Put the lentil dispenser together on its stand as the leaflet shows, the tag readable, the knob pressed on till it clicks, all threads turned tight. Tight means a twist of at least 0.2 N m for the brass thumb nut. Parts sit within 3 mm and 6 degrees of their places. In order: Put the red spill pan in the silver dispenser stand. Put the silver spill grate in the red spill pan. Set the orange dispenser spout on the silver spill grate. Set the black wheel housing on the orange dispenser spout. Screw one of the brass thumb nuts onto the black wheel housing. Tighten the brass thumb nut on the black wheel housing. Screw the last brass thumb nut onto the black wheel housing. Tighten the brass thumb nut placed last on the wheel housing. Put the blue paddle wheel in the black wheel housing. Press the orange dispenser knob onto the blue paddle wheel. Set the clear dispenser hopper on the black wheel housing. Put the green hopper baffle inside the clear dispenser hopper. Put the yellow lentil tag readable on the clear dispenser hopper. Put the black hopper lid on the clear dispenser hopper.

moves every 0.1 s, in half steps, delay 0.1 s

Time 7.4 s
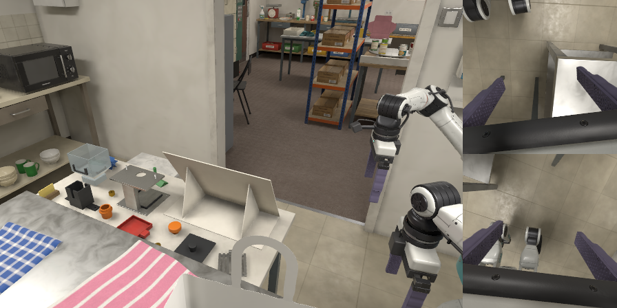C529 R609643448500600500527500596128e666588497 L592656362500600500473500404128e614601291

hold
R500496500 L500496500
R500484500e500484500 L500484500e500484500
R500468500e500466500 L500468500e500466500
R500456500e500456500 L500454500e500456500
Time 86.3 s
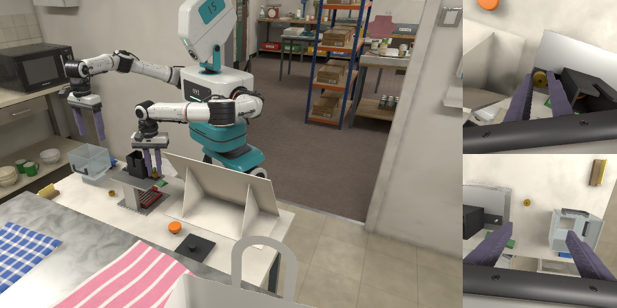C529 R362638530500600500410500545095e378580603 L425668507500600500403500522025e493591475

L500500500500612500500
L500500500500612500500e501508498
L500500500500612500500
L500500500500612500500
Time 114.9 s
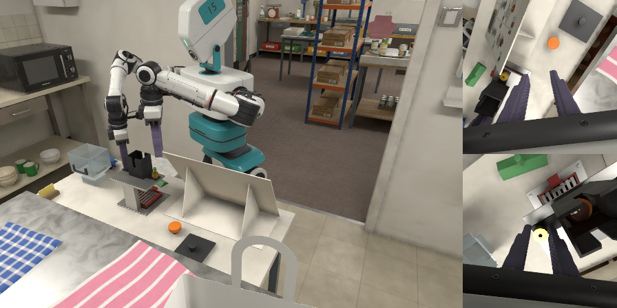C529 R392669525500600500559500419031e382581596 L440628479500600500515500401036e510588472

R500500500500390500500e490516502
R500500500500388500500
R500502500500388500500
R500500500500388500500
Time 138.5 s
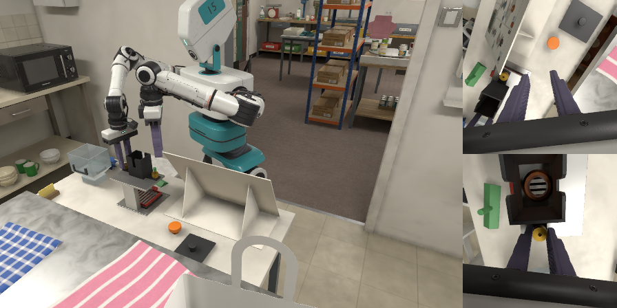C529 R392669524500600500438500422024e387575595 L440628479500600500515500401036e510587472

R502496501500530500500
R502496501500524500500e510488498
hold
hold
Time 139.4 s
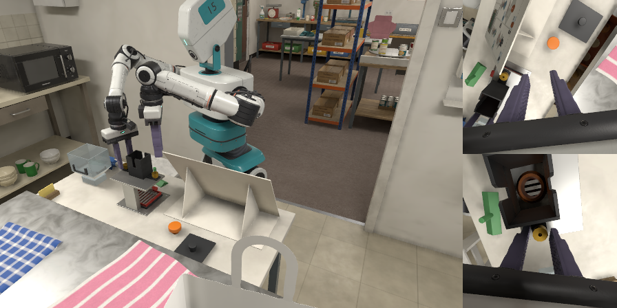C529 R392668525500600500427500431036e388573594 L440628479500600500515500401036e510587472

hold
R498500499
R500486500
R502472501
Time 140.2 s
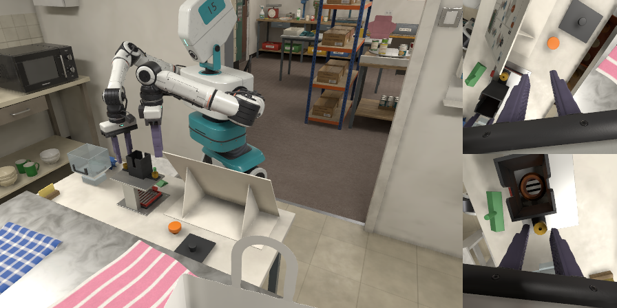C529 R392661525500600500427500431036e389570596 L440628479500600500515500401036e510587472

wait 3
R500502500
hold
R500502500
hold
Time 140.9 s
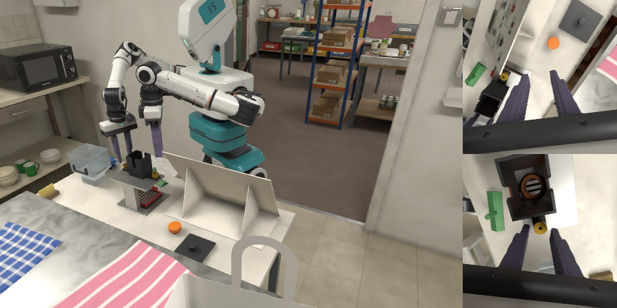C529 R392661525500600500427500431036e389570596 L440628479500600500515500401036e510587472

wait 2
R492494514500490500500
R481490533499476497500
R466488555497456497500
R456492572497436497500
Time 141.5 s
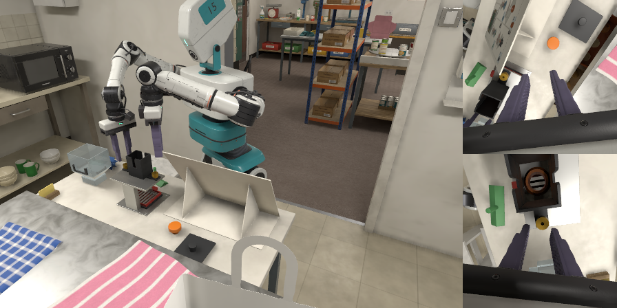C529 R389660530501600499437500422036e384569604 L440628479500600500515500401036e510588472

R456496579497422497500
R456500577495414496500
R458506573495410496500
R462510570493408497500
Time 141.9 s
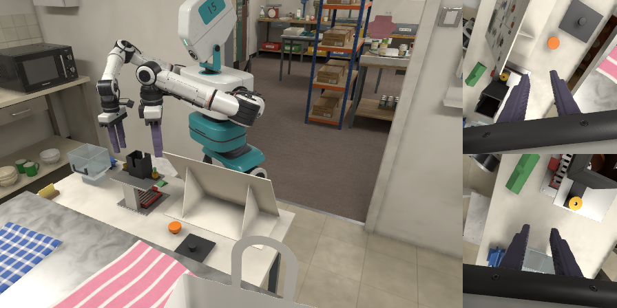C529 R380659546505600497492497400036e374574623 L440628479500600500515500401036e510588472

R463516567492410499500e475530574
R466518561492410499500
R465520559492410499500
R464524556490410498500
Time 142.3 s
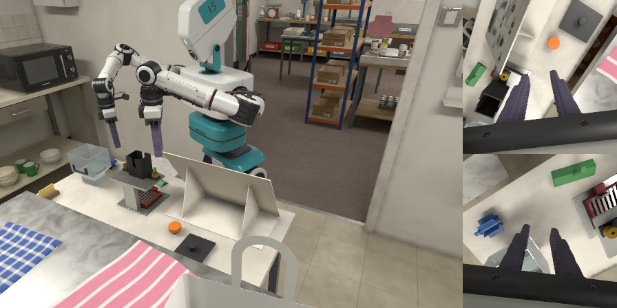C529 R371664562509599495564490424036e369582640 L440628479500600500515500401036e510587472

R463526553487410499500
R463526553487410501500e497534556
R462528555486410502500e500532553
R458528554486410502500e501534547
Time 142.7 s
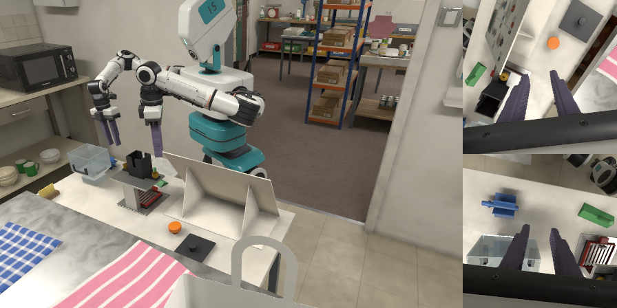C529 R364669573513599493596485474036e368591652 L440628479500600500515500401036e510588472

R456530553484410502500e503534543
R453532551484410502500e503532537
R442538546481410503500e501530522
R433544536481412503500e497528503
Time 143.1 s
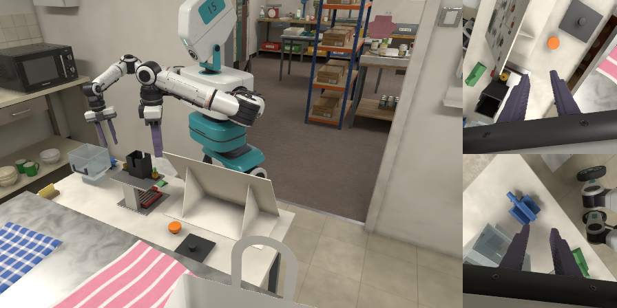C529 R354675585518598491590488542036e369598660 L440628479500600500515500401036e510587472

R427546520483420503500e491526481
R429544505485430504500e488522464
R445538499488450503500
R465528495492470503500
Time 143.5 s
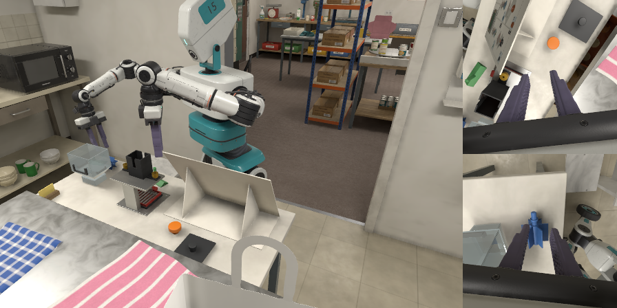C529 R339685589522597490553497585036e367603654 L440628479500600500515500401036e510587472

R483514494497486503500
R495504498
R498500499499500502500
R500500500
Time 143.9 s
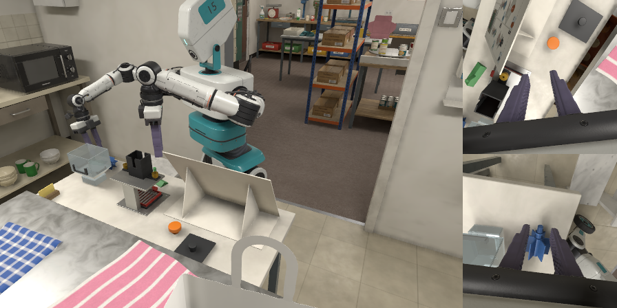C529 R335688588522597489545500589036e366604652 L440628479500600500515500401036e510587472

R502502501
R505516498
R510532498
R512542497
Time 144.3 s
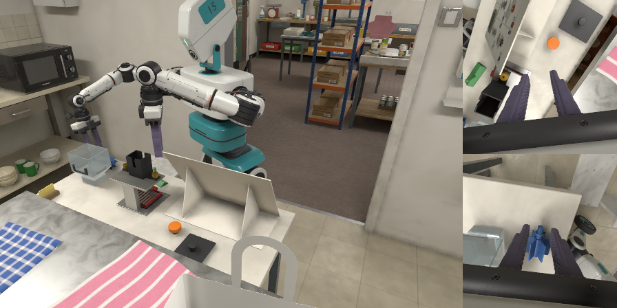C529 R336691588522597489545500589036e366606652 L440628479500600500515500401036e510587472

R511544494
R509538495
R506528496
R503514499
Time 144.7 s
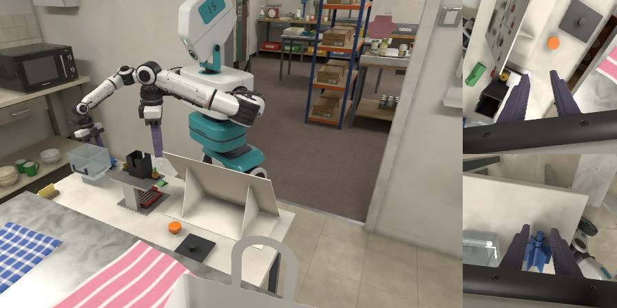C529 R338699587522597489545500589036e366609651 L440628479500600500515500401036e510587472

hold
hold
R500500500499502502464
hold
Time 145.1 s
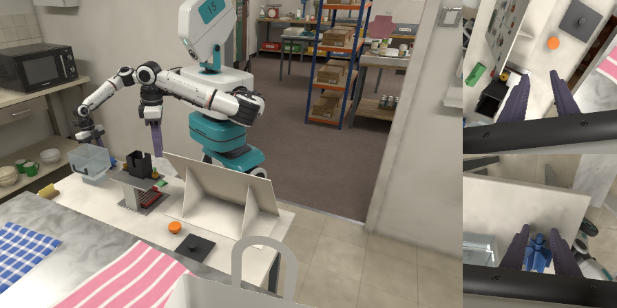C529 R339700587522597489545500589036e366609651 L440628479500600500515500401036e510587472

R500500500500500500500
hold
hold
hold
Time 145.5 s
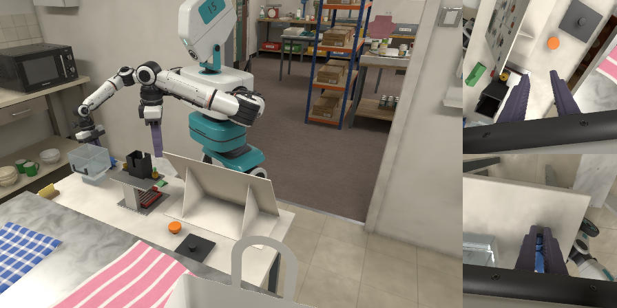C529 R339700587521597489546500589011e366609651 L440628479500600500515500401036e510587472

R500492500
R500476500
R500466500
R502466501
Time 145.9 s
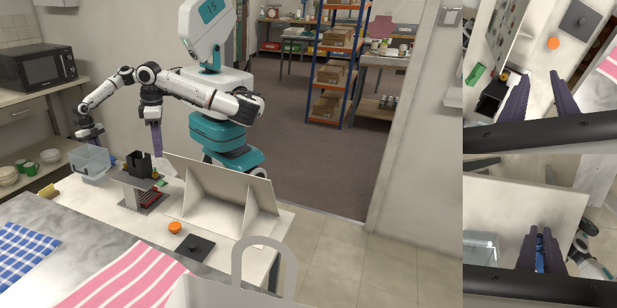C529 R339696587521597489546501589010e366607653 L440628479500600500515500401036e510587472

R500474500
hold
hold
hold
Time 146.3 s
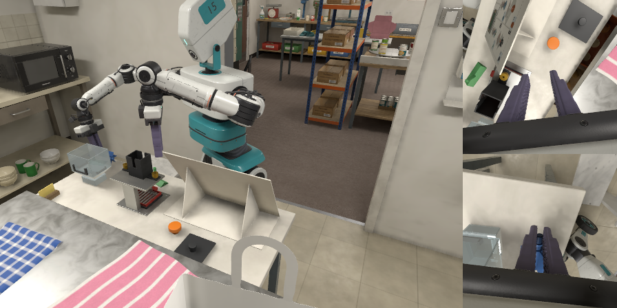C529 R339693587521597489546500589010e366606653 L440628479500600500515500401036e510587472

hold
R514486498
R532470497
R553452493
R574440487e510468526
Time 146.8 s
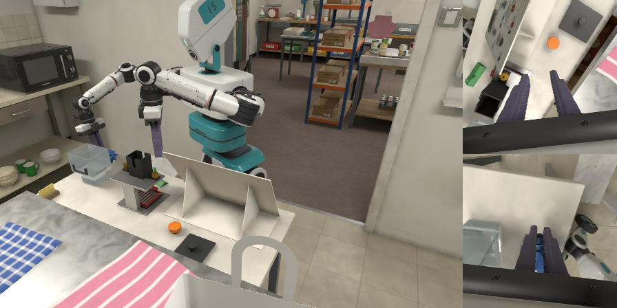C529 R343689586521597489546501589010e368604657 L440628479500600500515500401036e510587472

R583428476
R587422469
R583418458
R578416450501502498500
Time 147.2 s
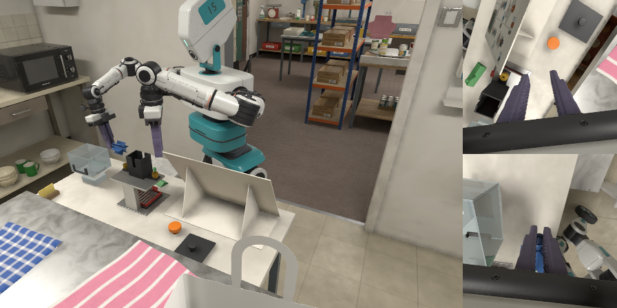C529 R361673581520597489546501589010e369597659 L440628479500600500515500401036e510588472

R574418443501518498500
R572420438499538497500e503454469
R572422434499556497500
R573426432499570497500
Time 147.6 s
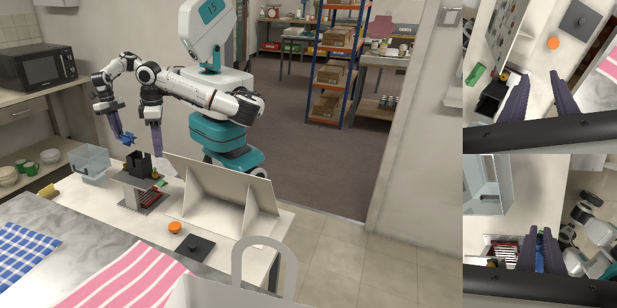C529 R377655567518597485563500578010e369587651 L440628479500600500515500401036e510587472

R571430431499578497500
R572434429499582497500e525426445
R572442427501584498500
R575452426500584500500
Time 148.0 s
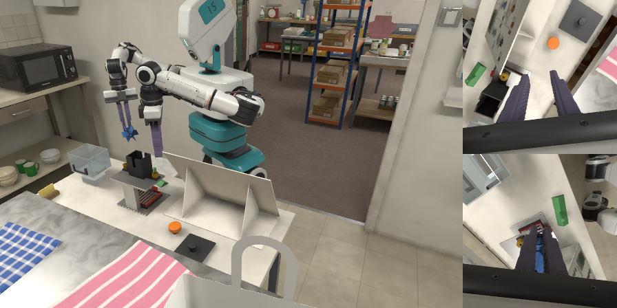C529 R395638550505597478598500522010e375571638 L440628479500600500515500401036e510587472

R573474426498578499500
R571500427496570498500
R561524433496558498500e558460410
R551540442498546499500e553474417
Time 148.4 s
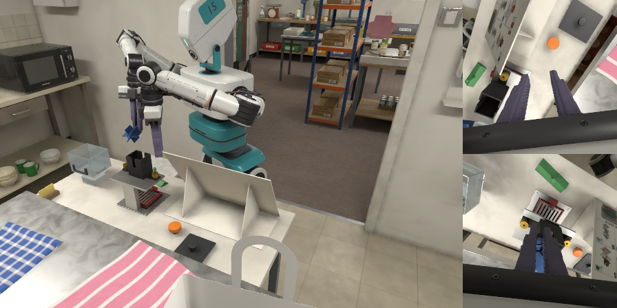C529 R409636536494597477597500474010e387558617 L440628479500600500515500401036e510587472

R532540458498532499500
R517532477498518499500
R506518492498508499500
R501506498
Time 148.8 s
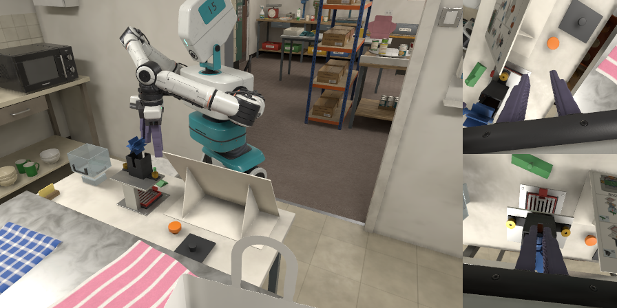C529 R415644528489597479589500454010e392557608 L440628479500600500515500401036e510587472

hold
hold
R498506499491500505500
R498512499485500509500
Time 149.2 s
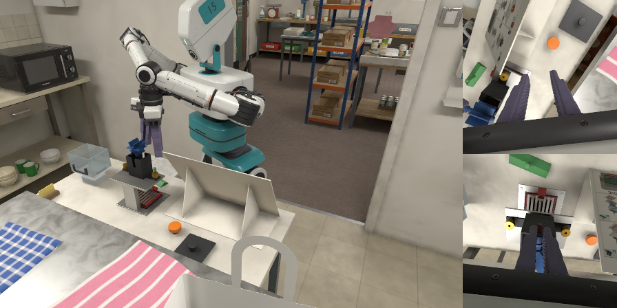C529 R415646528487596475589500454010e393557608 L440628479500600500515500401036e510587472

R498512499
R500510500497500501500
R503508503
R504502506
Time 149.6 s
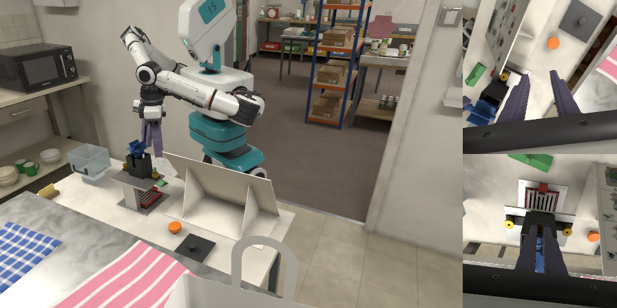C529 R415648528486595472589500454010e393556609 L440628479500600500515500401036e510587472

R500498504504500500500
R500498500509500495500
R500502500511500494500
R500504500509500495500
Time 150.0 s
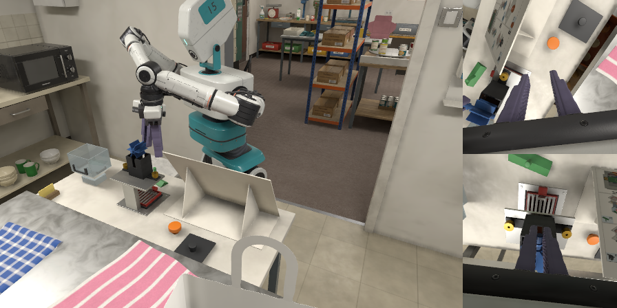C529 R415647528488597478589500454010e392557607 L440628479500600500515500401036e510587472

R501514498
R499528497
R499534497
R499534497
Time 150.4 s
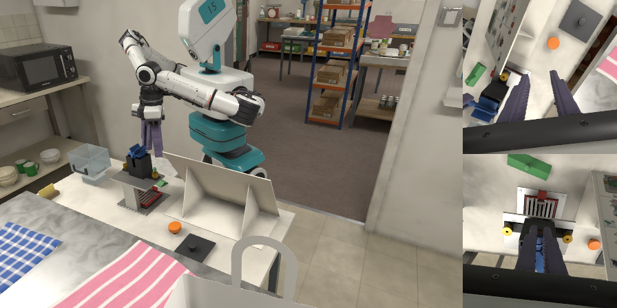C529 R415653528489597479589500454010e392560605 L440628479500600500515500401036e510587472

R500534500
R500534500
R500534500
R500532500
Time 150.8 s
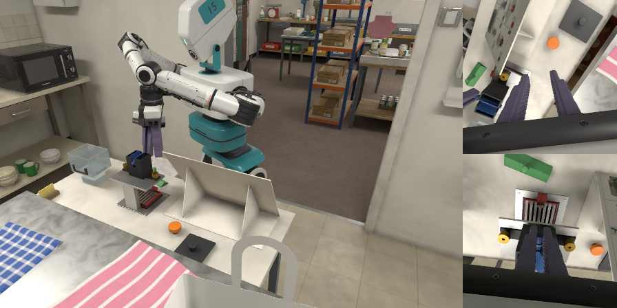C529 R415660528489597479589500454010e391562602 L440628479500600500515500401036e510587472

R500520500
hold
hold
hold
R500500500502500501517
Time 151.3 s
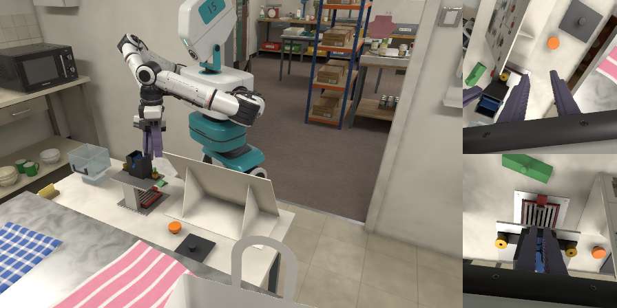C529 R415663528489597479589500454010e391563601 L440628479500600500515500401036e510587472

hold
hold
hold
hold
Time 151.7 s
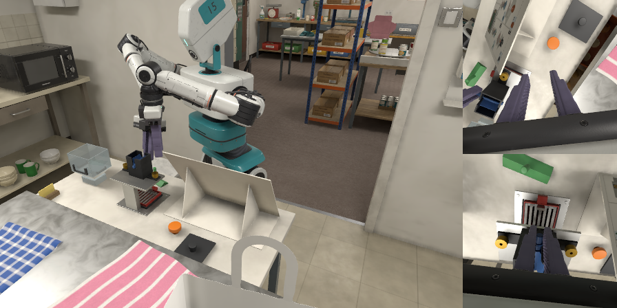C529 R415663528489597480589501454028e391563601 L440628479500600500515500401036e510587472

hold
R503492508
R509478519e505480522
R514468528e506474529
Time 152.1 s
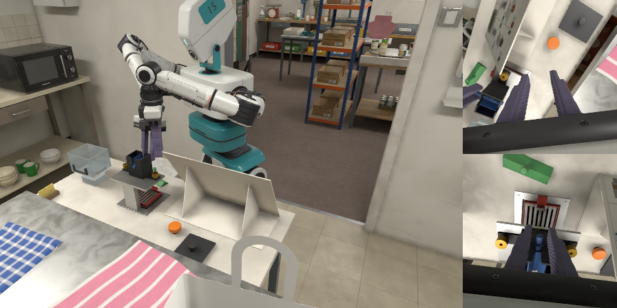C529 R416662529489597480589500454027e392561603 L440628479500600500515500401036e510588472

R515466531e504476530
R512474523
R504488511
hold
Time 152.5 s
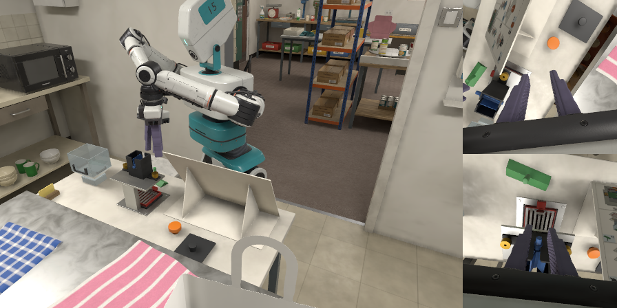C529 R418655534489597479589500454027e392557607 L440628479500600500515500401036e510587472

hold
hold
L501514498499488497539
L500532496501472494500
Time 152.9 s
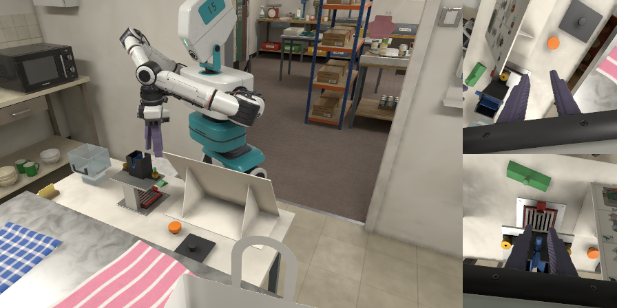C529 R418655534489597480589501454027e392558607 L440629479500600500516500401036e510588472

L501552494500452491500e495494502
L501562492497434488500e489490504
L501562492494422484500e483500503
L500560489492418483500
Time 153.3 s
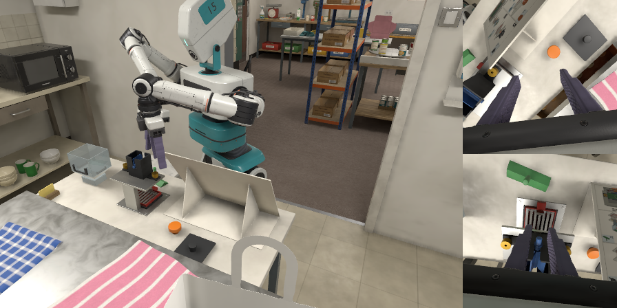C529 R418655534489597480589501454027e392558607 L440640477509600500554495416075e507588472

L499556487490416482500
L501554487488416483500
L501550487483418484500
L501548487480418482500
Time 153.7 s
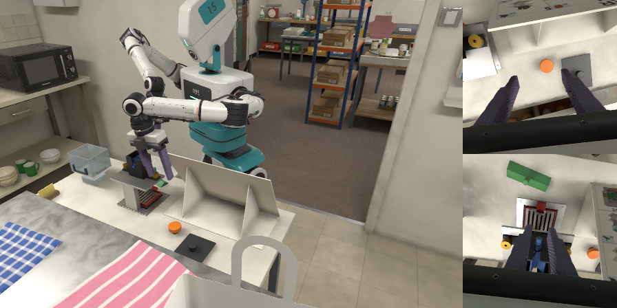C529 R418655534489597480589501454027e392558607 L440653475521598502592480466075e500591473

L503548488478418481500e463508509
L503548488475420482500
L503548488473422483500
L502548490471422482500
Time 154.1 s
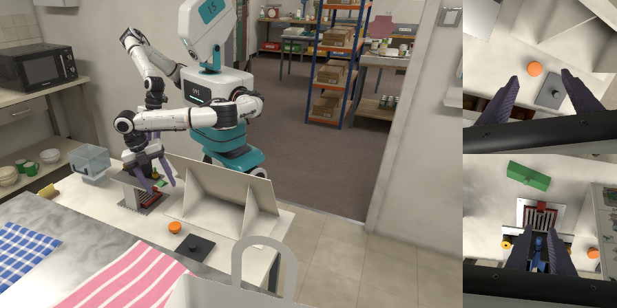C529 R418655534489597480589501454027e392557607 L441663472534594502590467530075e491594475

L503548488468422483500
L503550488464424482500
L504554486463424481500
L504558486460426482500
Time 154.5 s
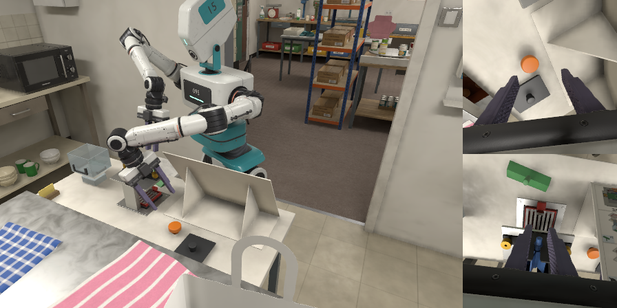C529 R418655534489597480589501454027e392557607 L441674469546589503551471581075e482601479

L504562486459432484500
L504562486463440485500
L505550489472458489500
L505534494481474494500
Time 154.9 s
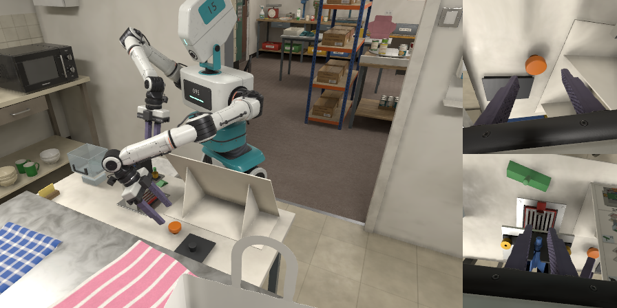C529 R418655534489597480589501454027e392557607 L442688467556583504502494600075e474610484

L503516497490488498500
hold
hold
hold
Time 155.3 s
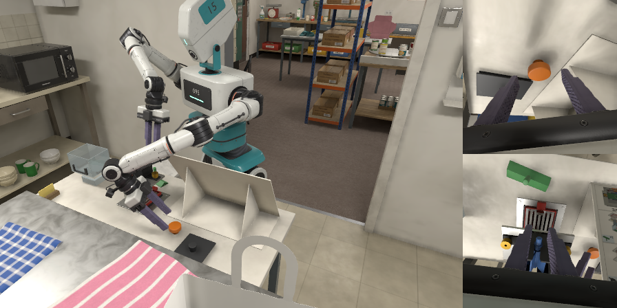C529 R418655534489597480589501454027e392557607 L443691466557582503494500600075e473612484

hold
L509514500501500498500
L521528498
L527536499
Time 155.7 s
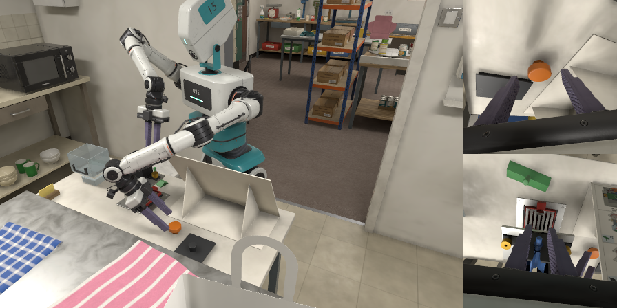C529 R418655534489597480589501454027e392557607 L446695466558582503494500600075e474613484

L526536501
L522530501
L515522500
L508512501
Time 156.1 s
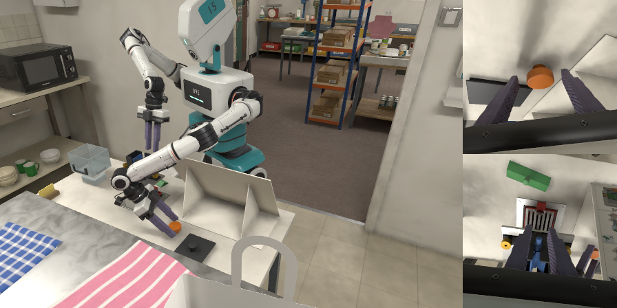C529 R418655534489597480589501454027e392557607 L450700466558582503494500600075e478615481

hold
hold
L500500500500500500460
L500500500500500500460
L500500500500500500460
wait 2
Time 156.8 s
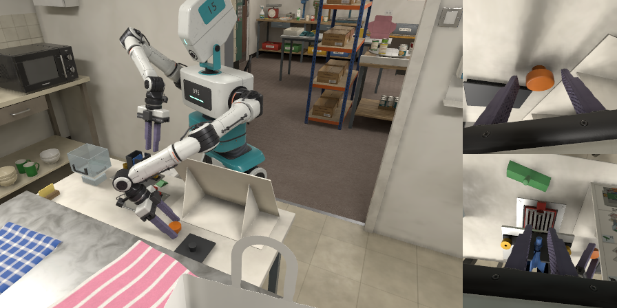C529 R418655534489597480589501454027e392557607 L450701466558582503494500600069e478615481

L500500500500500500460
L500500500500500500490
L500500500500500500490
L500496500500500500490
L500484500e503480499
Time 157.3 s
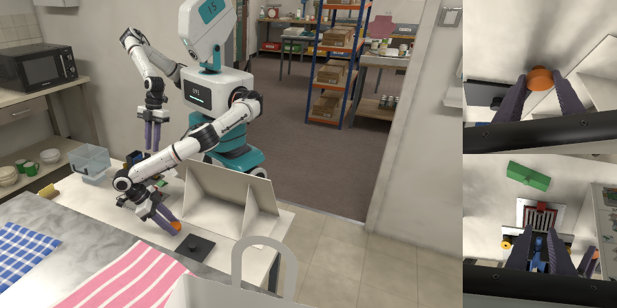C529 R418655534489597480589501454027e392557607 L450701466558582503494500600045e478615481

L500470500
L500466500
L500470500
L500482500
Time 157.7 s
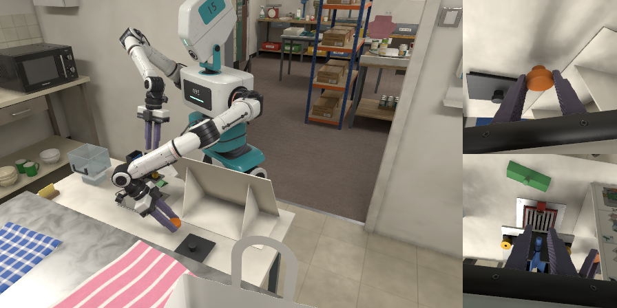C529 R418655534489597480589501454027e392558607 L450695466557582503495500600045e479610480

hold
hold
L500500500
R504498502 L499496502
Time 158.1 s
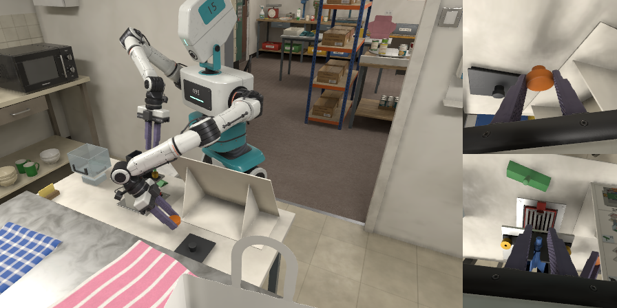C529 R418655534489597480589501454027e392558607 L450693466558582503494500600045e479610480

R514488508506500496500 L495482506
R527482517512500492500 L487462514499500502500
R547498528521500488500 L472436527499500508500
R563518535528500486500 L461412537500500515500
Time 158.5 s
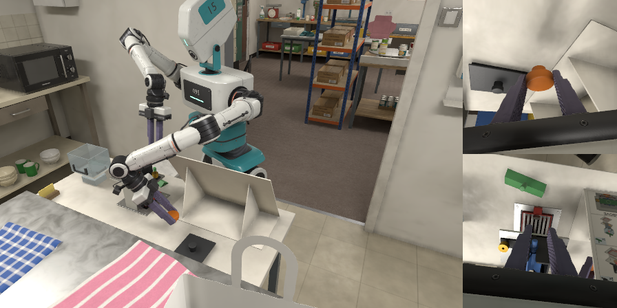C529 R424654538494599489589500454027e393558606 L447685469555583503494500600045e480604480

R558526531522500490500 L452400542500500524500
R542524523511500494500 L449396545500498533500
R522514514506500496500 L446394550498498539500
L445396554499500541500
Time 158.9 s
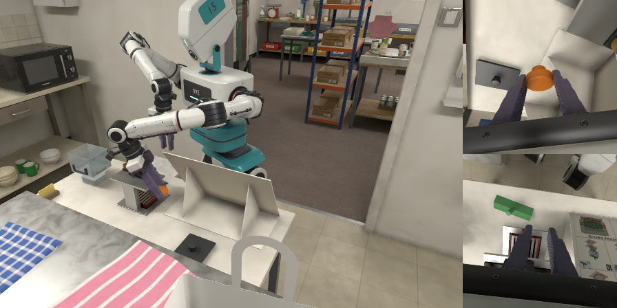C529 R434658543500600500589500454027e394561599 L434659481530595501494501600045e488589478

L447396555499500541500
L452394553499500537500e536444508
L463398553499500530500
L474408552501500522500
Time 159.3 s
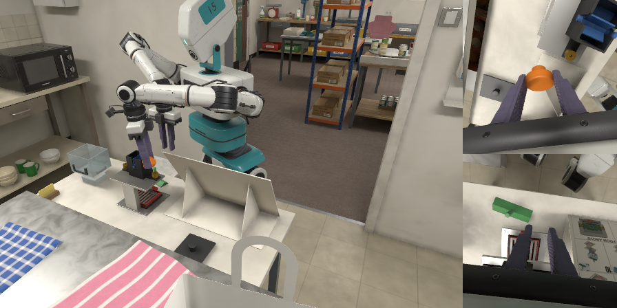C529 R434658543500600500589500454027e394561599 L425637493504600500494500600045e496577479

L483432538501500513500
L491456525
L495480511
L498494504
